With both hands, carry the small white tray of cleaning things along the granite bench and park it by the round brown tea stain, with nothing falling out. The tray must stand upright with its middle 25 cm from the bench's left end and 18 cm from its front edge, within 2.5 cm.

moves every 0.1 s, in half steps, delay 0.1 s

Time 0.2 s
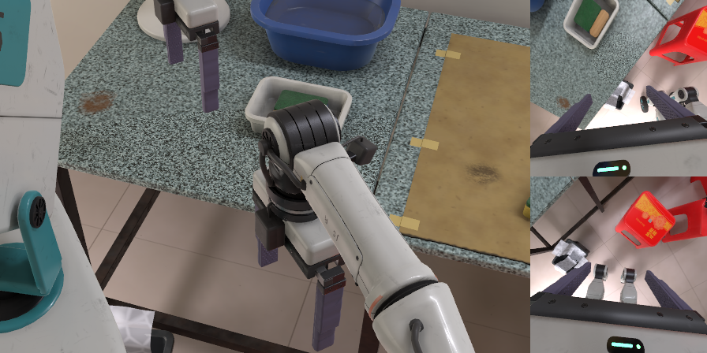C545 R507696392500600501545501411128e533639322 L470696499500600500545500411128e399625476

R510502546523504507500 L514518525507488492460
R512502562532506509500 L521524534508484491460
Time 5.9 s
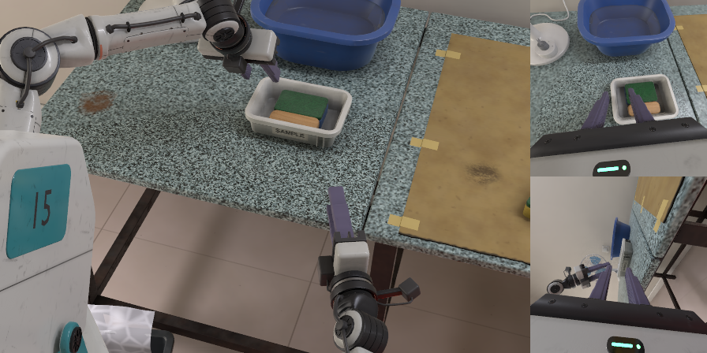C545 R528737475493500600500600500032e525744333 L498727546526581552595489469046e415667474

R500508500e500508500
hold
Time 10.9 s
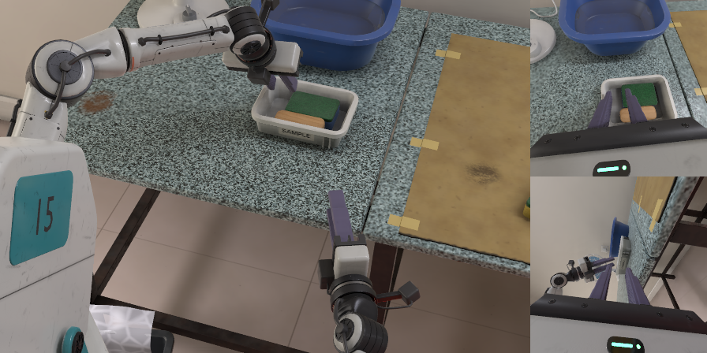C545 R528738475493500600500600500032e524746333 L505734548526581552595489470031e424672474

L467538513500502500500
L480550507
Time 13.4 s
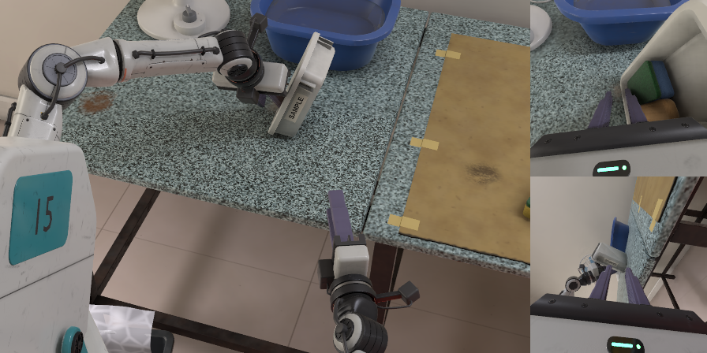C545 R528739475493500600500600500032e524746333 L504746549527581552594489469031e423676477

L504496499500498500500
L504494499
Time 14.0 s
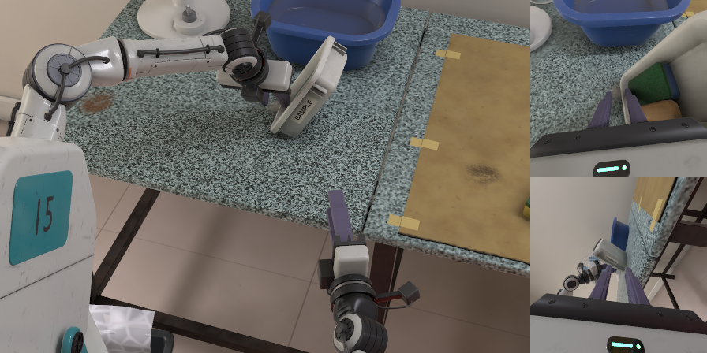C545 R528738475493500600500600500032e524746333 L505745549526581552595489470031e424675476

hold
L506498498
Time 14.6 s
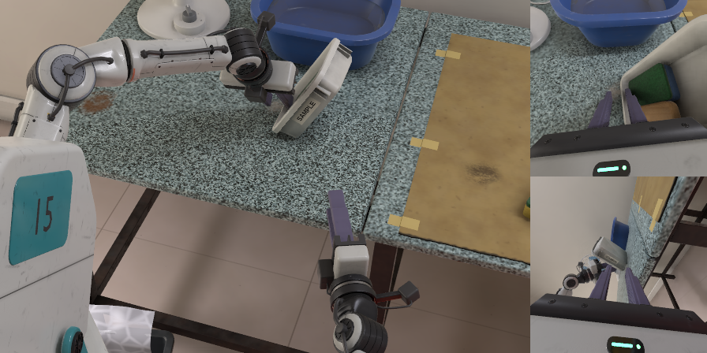C545 R528739475493500600500600500032e524746333 L507745548526581552595489470031e426675476

L508494497500498500500
L506496498
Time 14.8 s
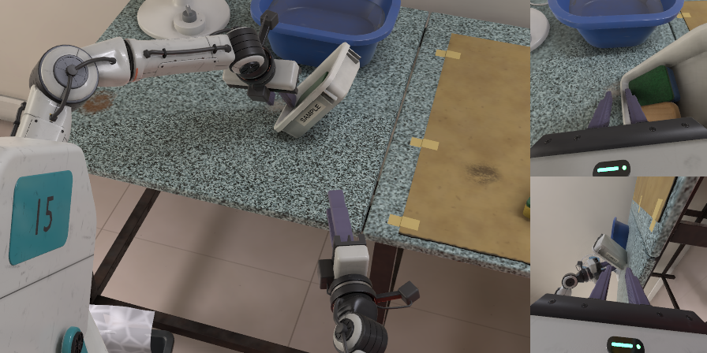C545 R528738475493500600500600500032e524746333 L508744548526581552595489471031e427675475

L507496500
L509496498
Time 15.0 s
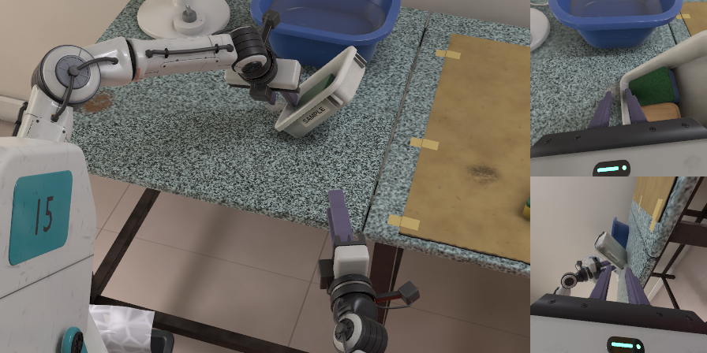C545 R528738475493500600500600500032e524746333 L509743547525581552595489471031e428675475

L509498498
L508498497
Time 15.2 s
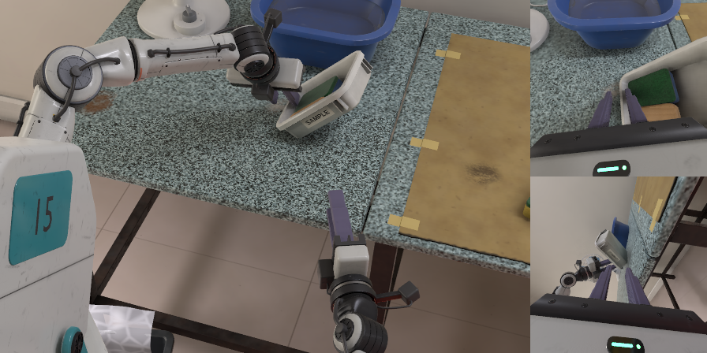C545 R528738475493500600500600500032e524746333 L510743547525581552595489471031e428675475

L506498498
L509498498
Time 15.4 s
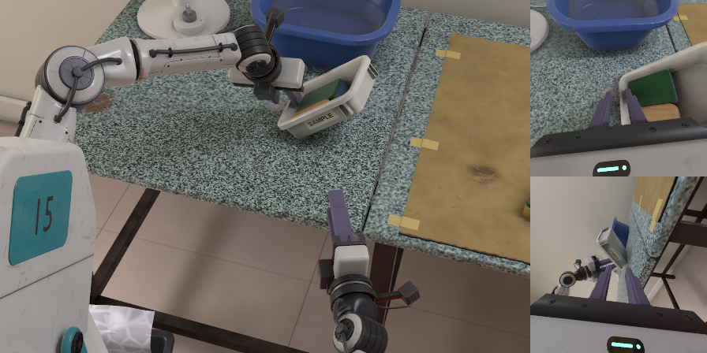C545 R528738475493500600500600500032e524746333 L511742547526581552595489471031e429675475

L509500498500498500500
L507500500
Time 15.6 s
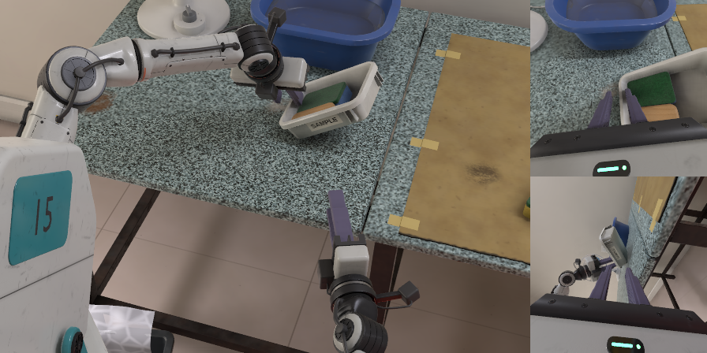C545 R528738475493500600500600500032e524746333 L512742546525581552595488472031e430675474

L506502498
L506502498
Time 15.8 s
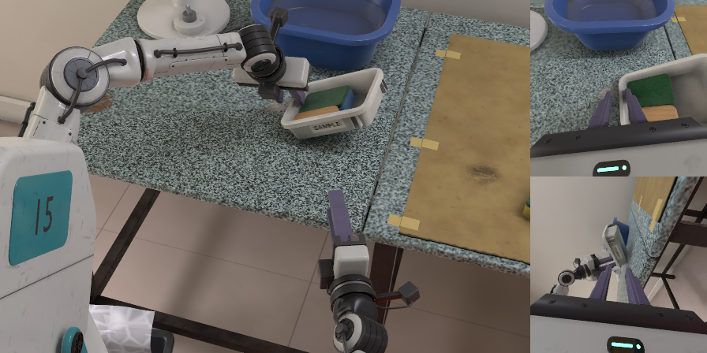C545 R528738475493500600500600500032e524746333 L512742546525581553595488472031e431675474

L506502498
L504502499
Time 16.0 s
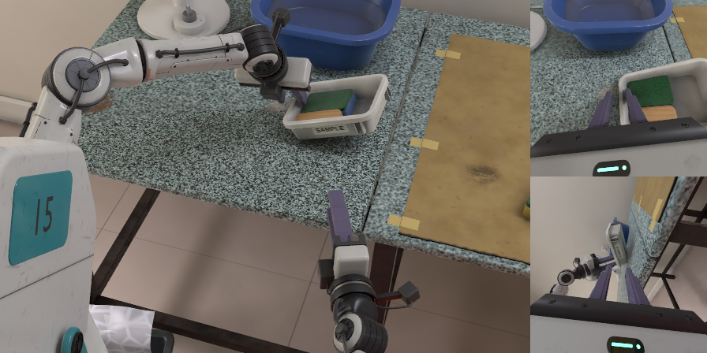C545 R528738475493500600500600500032e524746333 L513741546525581553595488472031e432675474

L506502501
L506504501
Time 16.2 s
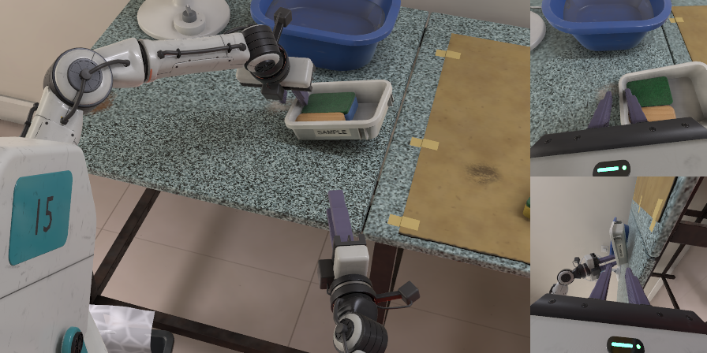C545 R528738475493500600500600500032e524746333 L514741546525581553595488472031e432675474

L504502499
L506502498
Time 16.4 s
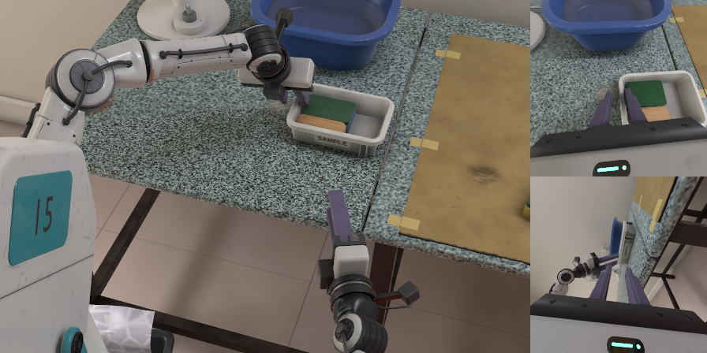C545 R528738475493500600500600500032e524746333 L514742546525581553595489472031e433675474

L509502498
L509502498
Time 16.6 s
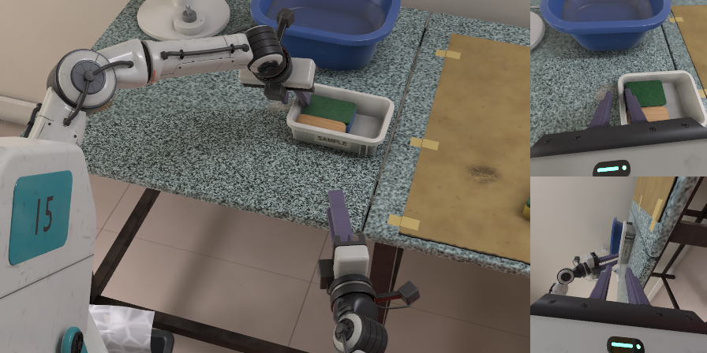C545 R528738475493500600500600500032e524746333 L515742546525581553595489472031e433675473

L506502498
hold
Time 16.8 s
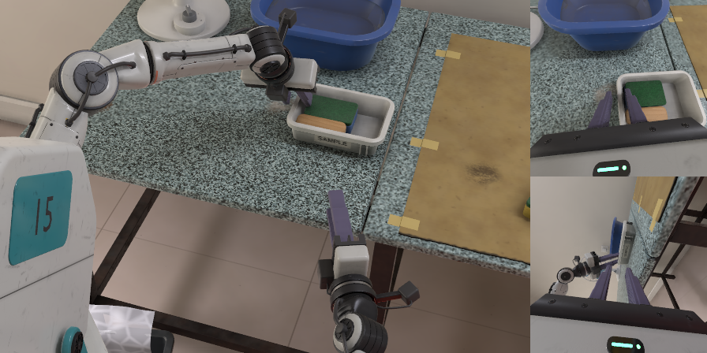C545 R528738475493500600500600500032e524746333 L516742545525581553595489472031e434676473

hold
hold
L504500499500504500469
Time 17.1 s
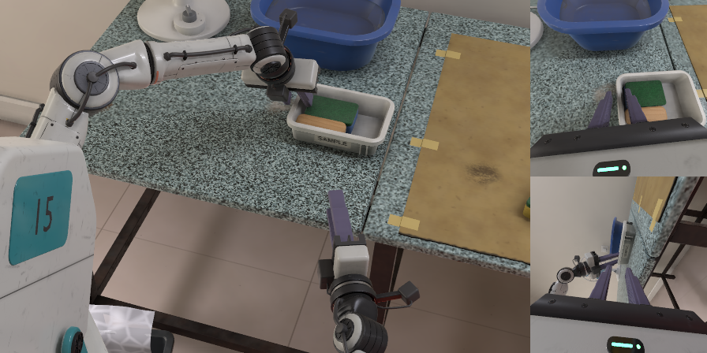C545 R528738475493500600500600500032e524746333 L516742545525581553595489472031e434676473

L508502497500508500500
L506502498
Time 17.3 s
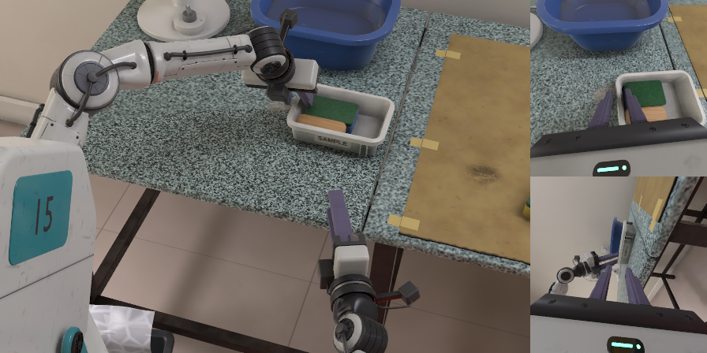C545 R528738475493500600500600500032e524746333 L516742545526581552595489471031e434676473

hold
hold
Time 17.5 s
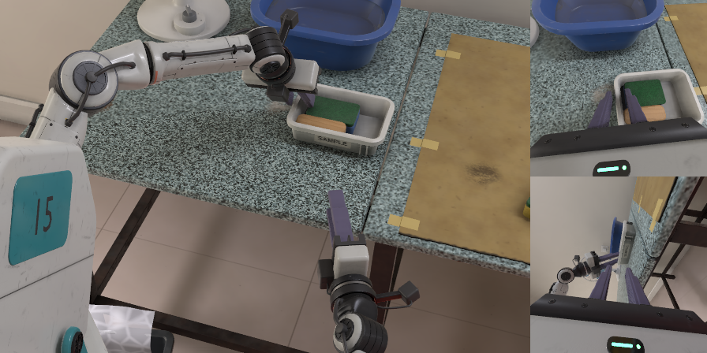C545 R528738475493500600500600500032e524746333 L517742545527581552594488469022e434676474

hold
hold
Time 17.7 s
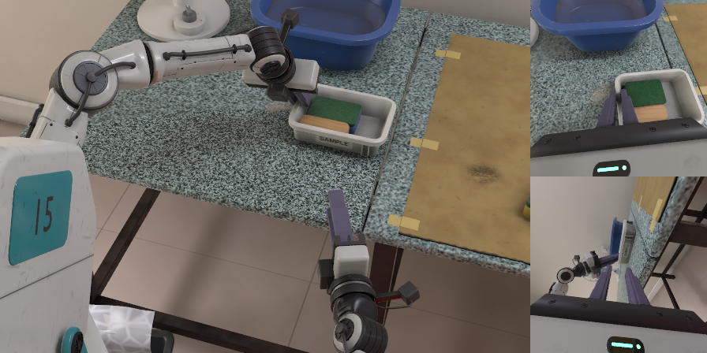C545 R528738475493500600500600500032e524746333 L517742545527581552594489469012e434676473

R512502506 L493504485
R527504515500502500500 L487504467e472488503
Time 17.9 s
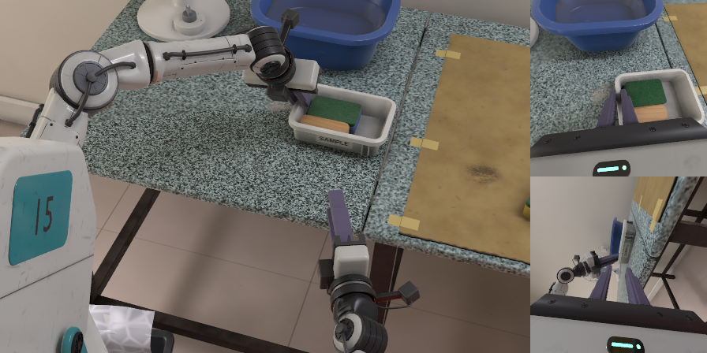C545 R528738475493500600500600500032e524746333 L517742545527581552594489468012e434676473

R537506522500504500500 L481504452e459488506
R542506526500504500500 L478504444e457484503
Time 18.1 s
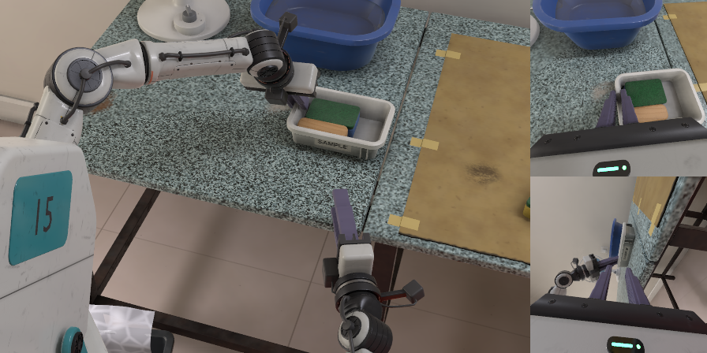C545 R532739477494500600500600500032e521748337 L515742540527581552594489469012e429674474

R540506532500504500500 L477506440e456488506
R533504540500506500500 L477504440e459492506
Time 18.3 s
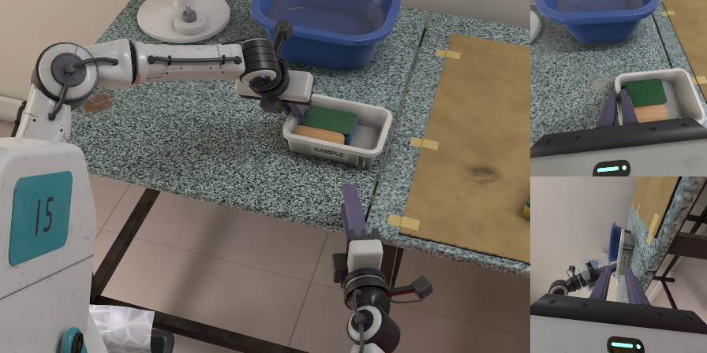C545 R535739479495500600500600500032e519749340 L513742536527581552594489468012e426673474

R519504541 L479504446
R508502537 L483504455
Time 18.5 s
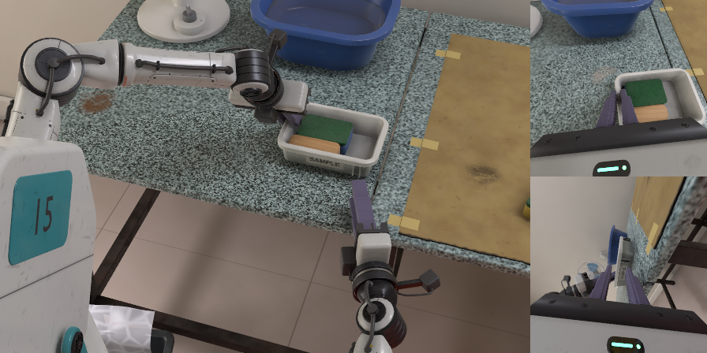C545 R539740483497500600500600500032e515747346 L511742529527581552594489469012e422671475

R502500529498504501500 L486504468
R500500520 L489504478
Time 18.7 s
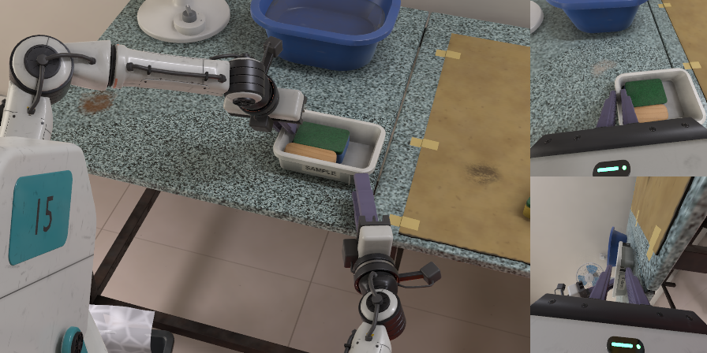C545 R540740488497500600500600500032e511744352 L509742523527581552594489468012e418670474

R503502510 L493504488
R502502503
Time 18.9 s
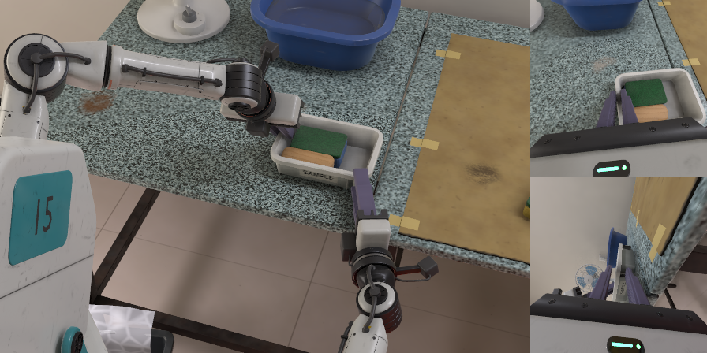C545 R540740490498500600499600500032e510743354 L508742522527581552594489468012e418669474

hold
hold
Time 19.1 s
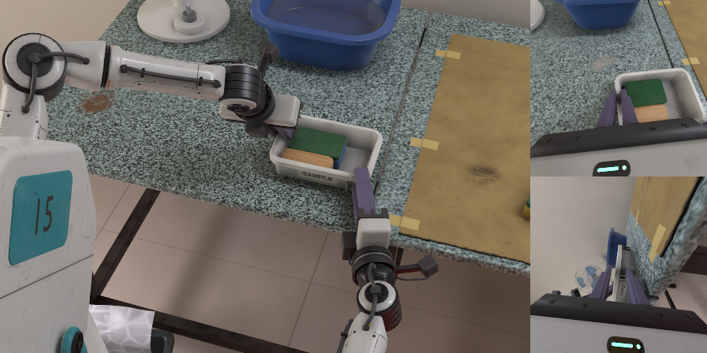C545 R540740490498500600499600500032e510743354 L508742521527581552594489469012e417669474

R500500500500500500468
hold
hold
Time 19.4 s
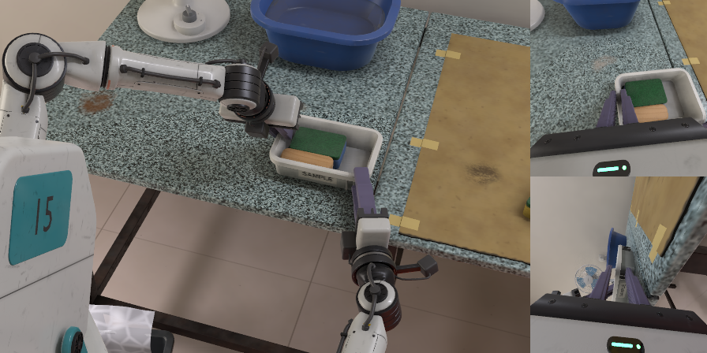C545 R540740490499500600499600500032e511743354 L508742521527581552594489469012e417669474

hold
hold
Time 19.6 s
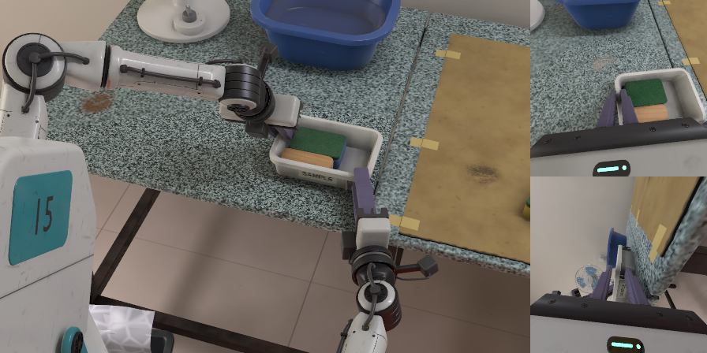C545 R540740490499500600499600500020e511743354 L508742521527581552594489469012e417669474

L500504497497502500500
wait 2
R497484502 L499488498
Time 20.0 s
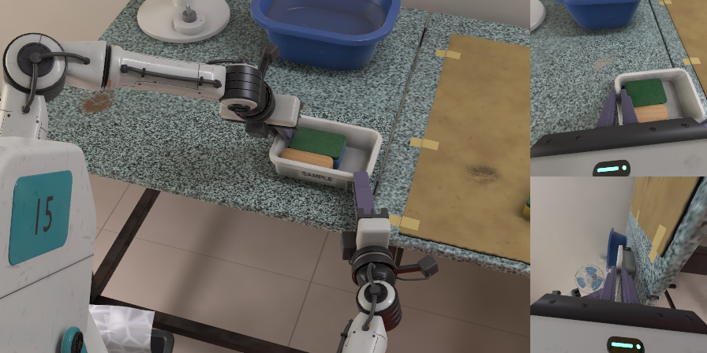C545 R540740490499500600500600500011e511743353 L508742521527581553594489469012e418669474

R493468500 L493470498
R474454499502500499500 L476458495
